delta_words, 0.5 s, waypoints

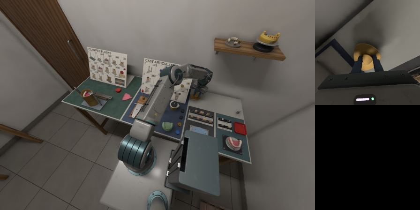R 344 697 618, -1 100 0, 67 0 -74, 31. Base. Head -74 54. Camera 733, 0 80 59, 100 0 0

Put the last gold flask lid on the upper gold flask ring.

R left 16 up 40 near 91 close 31 B500500500
